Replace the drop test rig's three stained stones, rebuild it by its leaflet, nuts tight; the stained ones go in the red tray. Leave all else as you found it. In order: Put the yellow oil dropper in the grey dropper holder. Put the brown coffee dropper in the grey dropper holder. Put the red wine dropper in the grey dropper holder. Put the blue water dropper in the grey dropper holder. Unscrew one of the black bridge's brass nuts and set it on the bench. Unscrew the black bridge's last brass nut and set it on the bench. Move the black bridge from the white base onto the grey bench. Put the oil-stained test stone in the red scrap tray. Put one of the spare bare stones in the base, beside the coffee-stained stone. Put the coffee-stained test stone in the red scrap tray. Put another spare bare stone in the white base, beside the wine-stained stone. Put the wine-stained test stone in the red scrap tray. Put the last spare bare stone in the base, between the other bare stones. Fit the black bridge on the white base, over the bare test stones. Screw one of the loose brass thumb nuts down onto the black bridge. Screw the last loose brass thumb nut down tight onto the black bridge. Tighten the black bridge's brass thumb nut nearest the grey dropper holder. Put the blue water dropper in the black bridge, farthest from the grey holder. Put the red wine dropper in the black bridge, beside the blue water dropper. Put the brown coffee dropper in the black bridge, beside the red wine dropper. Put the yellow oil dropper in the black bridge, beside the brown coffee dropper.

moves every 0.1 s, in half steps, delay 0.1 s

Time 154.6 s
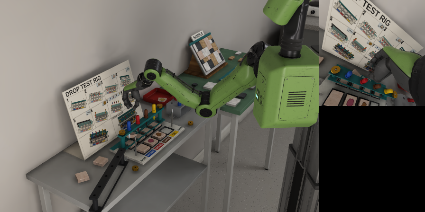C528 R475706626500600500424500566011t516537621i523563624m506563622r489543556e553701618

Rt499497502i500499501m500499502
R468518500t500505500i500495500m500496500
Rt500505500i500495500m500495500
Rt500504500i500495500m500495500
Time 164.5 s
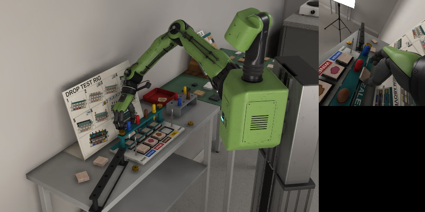C528 R464731625512598486439496421057t515511625i524583626m506583625r490540566e523634653

R498548500e500546500
R498544498e500546500
R498534498e500540500
R498520500e500526500
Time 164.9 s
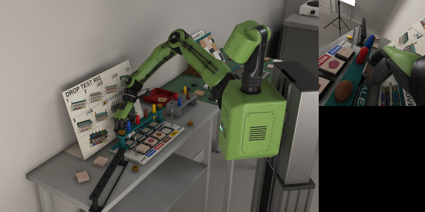C528 R463740625512598485439496421057t515511625i524583626m506583625r490540566e523644653

hold
hold
hold
hold
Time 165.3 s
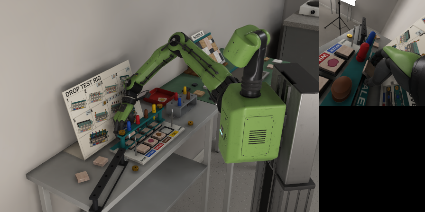C528 R463741625512598485439495421057t515511625i524583626m506583625r490540566e523647653

Rt500505500i500496500m500496500
Rt500506500m500495500
Ri500495500m500495500
Rt500504500i500494500m500495500
Rt500504500i500494500m500495500
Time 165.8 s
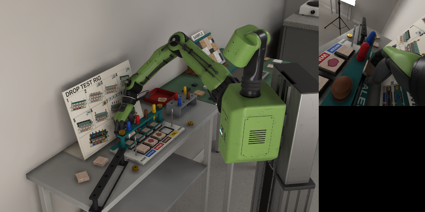C528 R463742625512598485439495421047t515516625i524578626m506578625r490540566e523647653

Rt500504500i500494500m500495500
Rt500500499i500498500m501500500
Rt501507499i499496499m500498499r500500499
Rt501515497i499493498m500495498r500500497
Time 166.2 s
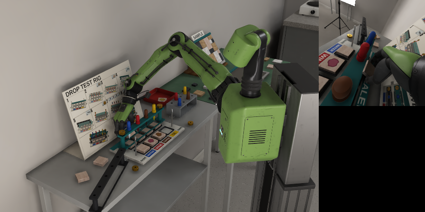C528 R463742625512598485439495421042t515517624i524573626m506575625r490540566e523647653

Rt501519497i499492498m500492498
Ri499491498r500500497
Ri499490498m499492498r500500497
hold
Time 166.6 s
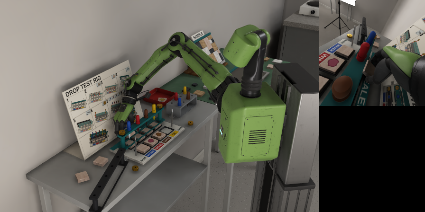C528 R463742625512598485439495421039t515519624i524573625m507574625r490540562e523647653

Rr500500497
hold
R500498500m500492498r500501497
R498494500500496502500
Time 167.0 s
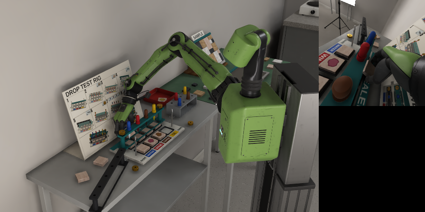C528 R463742625512598485439495421039t515519624i524573625m506574625r490540559e523647653

R496490502500494502500
R494488504502498502500t502518496r499501499
R492492504500502500500
R494494502
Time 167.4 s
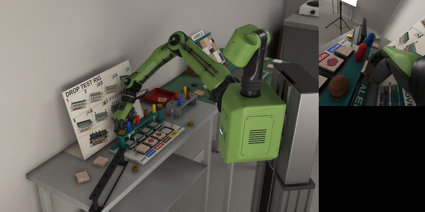C528 R462740626511598486441495420039t515519624i524573625m506574625r490542556e522647653

Rr500501499
hold
hold
hold
hold
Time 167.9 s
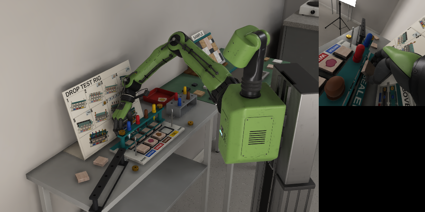C528 R462739626511598485440495420039t515519624i524573625m506574625r490543555e523647653

R500498500e500494500
R500486500e500484500
R500472500e500470500
R502458500e500460500
R502446498e500452500
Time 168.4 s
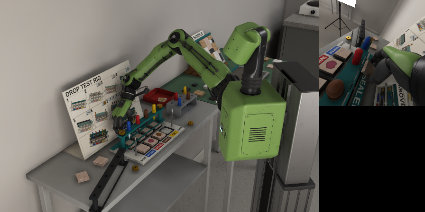C528 R462736626511598485440495420039t515519624i524573625m506574625r490543555e522644653

R502442500e500450500
R502446500e500450498
R502450500e500452500
R502450498e500452500
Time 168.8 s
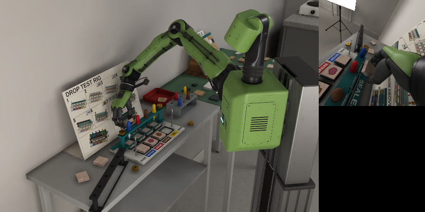C528 R462725626512598485440495420039t515519624i524573625m506574625r490543555e523634653

R502450498e500452500
R502450500e498452500
R502452500e498452500
R502452500e500452500
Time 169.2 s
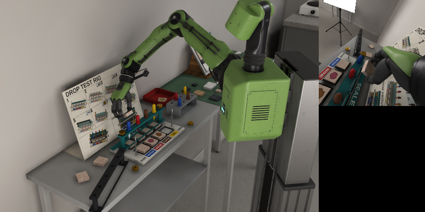C528 R461715626512598485440495420039t515519624i524573625m506574625r490543555e523624653

R502456500e500454500
R502466500e498460500
Re498478500
R500496498
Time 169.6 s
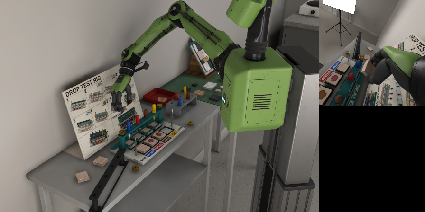C528 R462707626511598485440495420039t515519624i524573625m506574625r490543555e523615653

hold
hold
hold
hold
R500498500 B496500499
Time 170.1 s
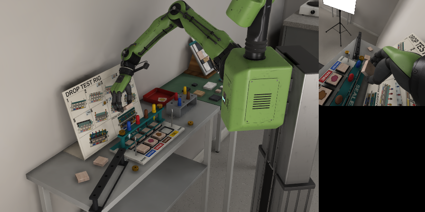C528 R462707626511598485440495420039t515519624i524573625m506574625r490543555e523614653

B486500496
B472500492
B459501488
B449501484
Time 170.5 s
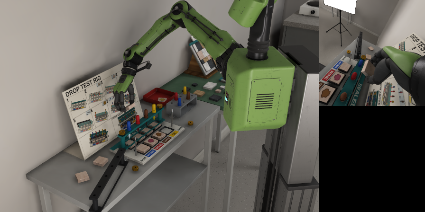C528 R466707627512598485440495420039t515519624i524573625m506574625r490543555e528614654

B441501483
B435501483
B433501481
B433501481
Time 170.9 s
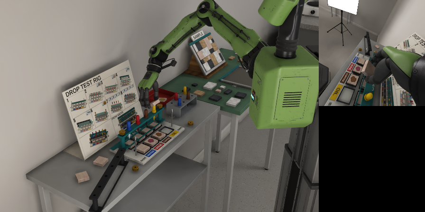C528 R494707634511598485436495423039t515519624i524573625m506574625r490543555e557614658

B437501483
B443501485
B452501487
B463501490
